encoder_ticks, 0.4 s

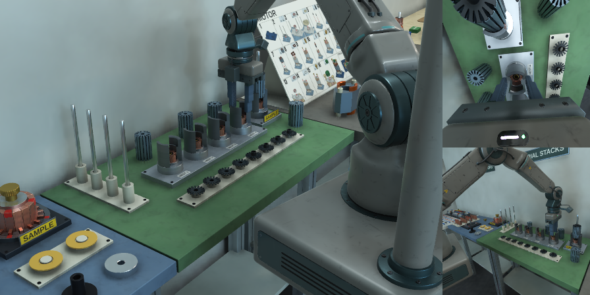R joints 22 50 7 81 -8 50 66, 639 -180 864, 0 0 -100, -98 -20 0, 40. Torso joints 521. Camera -407 765 1407, 69 -58 -43, -65 -76 -1
2296,2619,2131,2965,1961,2613,2804,40,521

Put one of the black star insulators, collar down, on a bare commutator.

2268,2504,2139,3113,1965,2580,2814,50,521
